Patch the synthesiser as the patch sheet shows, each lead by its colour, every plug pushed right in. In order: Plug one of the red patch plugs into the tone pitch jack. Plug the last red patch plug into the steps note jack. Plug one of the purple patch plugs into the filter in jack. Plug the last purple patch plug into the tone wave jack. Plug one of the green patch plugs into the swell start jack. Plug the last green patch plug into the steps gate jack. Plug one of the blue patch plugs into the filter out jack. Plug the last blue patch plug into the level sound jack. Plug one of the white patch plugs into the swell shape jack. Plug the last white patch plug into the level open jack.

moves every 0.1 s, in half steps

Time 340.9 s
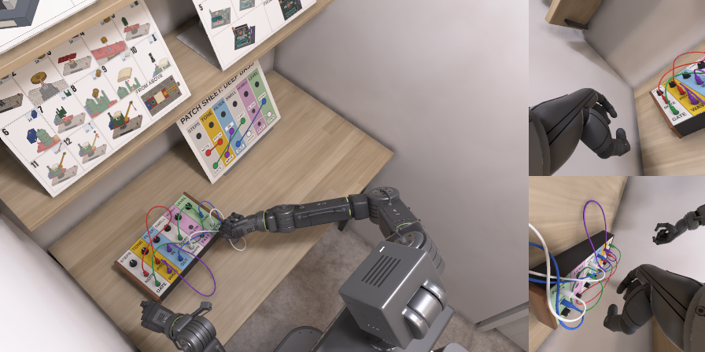C559 R484808392425534556440498420012t514522591i514556591m505537562r492534555l482533550e603773391 L442797318470594515584534458012t514478590i514443592m505463562r492466555l482467550e516799249

R502496496494506498500
R502492496488512493500
R502486494478524486500
R502480494467534480500
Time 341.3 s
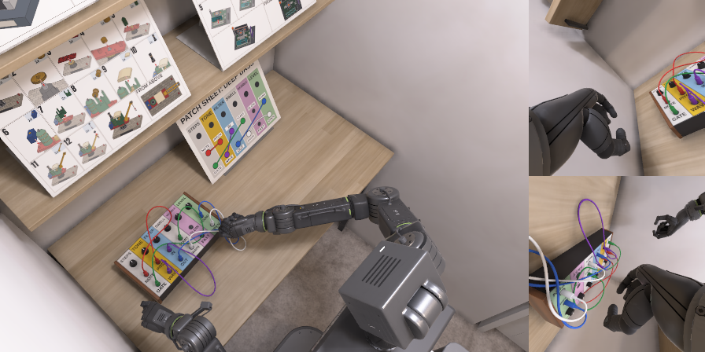C559 R485808392431542559433495426012t514522591i514556591m505537562r492534555l482533550e602773391 L442797318470594515584534458012t514478590i514443592m505463562r492466555l482467550e516799249

R502476494457544477500
R504474495449548476500
R504472495445550481500
R507472494442550484500
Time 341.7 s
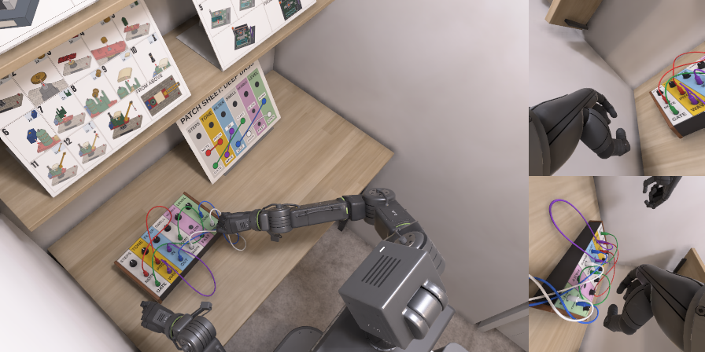C559 R486804391454566559415487449012t514522591i514556591m505537562r492534555l482533550e599774390 L442797318470594515584534458012t514478590i514443592m505463562r492466555l482467550e516799249

R507472494442550488500
R507472494440548492500
R506472496440546498500
R506472496439544504500
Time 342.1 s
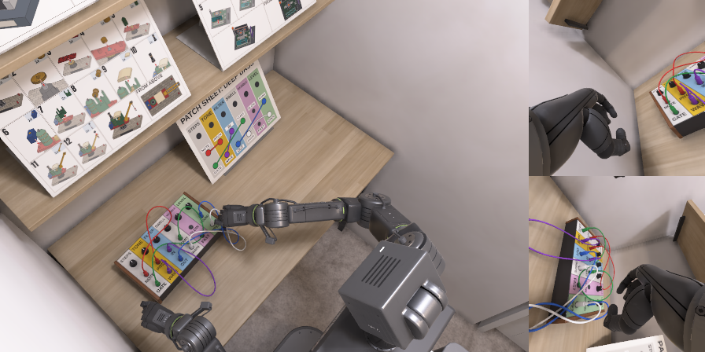C559 R487801390471586542404478480012t514522591i514556591m505537562r492534555l482533550e595777388 L442797318470594515584534458012t514478590i514443592m505463562r492466555l482467550e516799249

R508474497441544510500
R510474498444542513500
R508476497449540517500
R509478495455536518500
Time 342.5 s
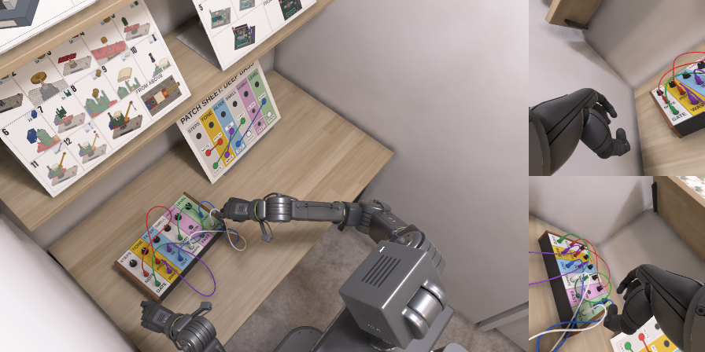C559 R489797389472594520406469512012t514522591i514556591m505537562r492534555l482533550e595780384 L442797318470594515584534458012t514478590i514443592m505463562r492466555l482467550e516799249

R508484497465528515500
R505488498475520513500
R503492499
hold
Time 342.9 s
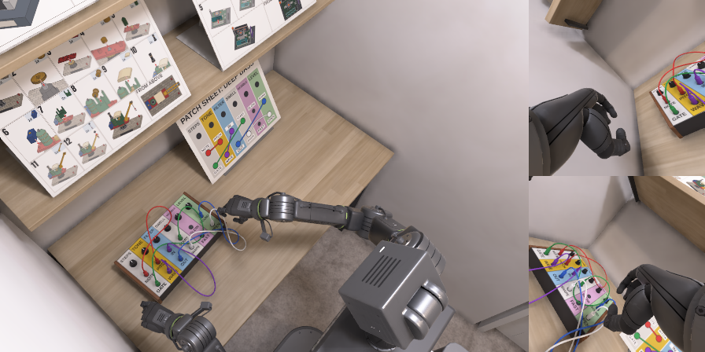C559 R489795389468594510410466526012t514522591i514556591m505537562r492534555l482533550e596783381 L442797318470594515584534458012t514478590i514443592m505463562r492466555l482467550e516799249

hold
hold
hold
hold
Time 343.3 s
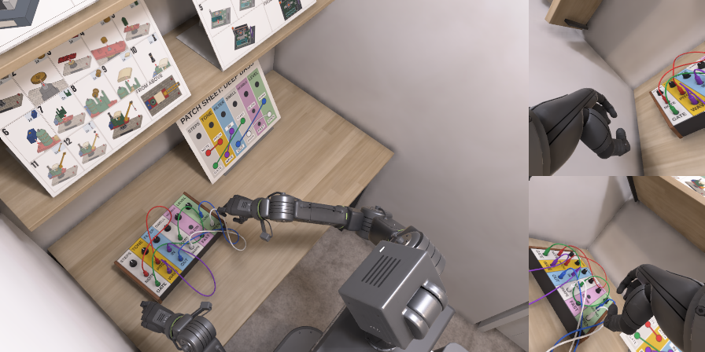C559 R489795389467594510410466527012t514522591i514556591m505537562r492534555l482533550e596783381 L442797318470594515584534458012t514478590i514443592m505463562r492466555l482467550e516799249

hold
hold
hold
hold
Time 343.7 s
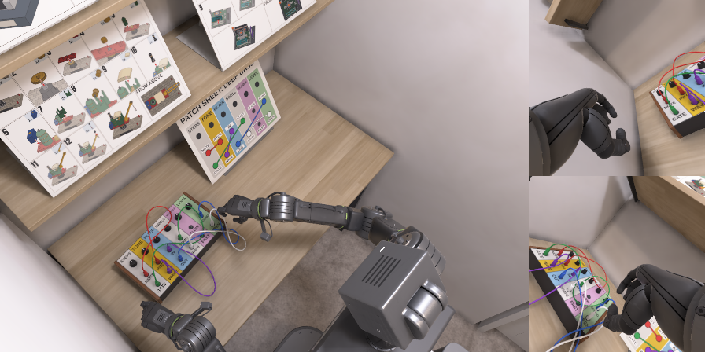C559 R489795389467594510410466527012t514522591i514556591m505537562r492534555l482533550e596783381 L442797318470594515584534458012t514478590i514443592m505463562r492466555l482467550e516799249

done
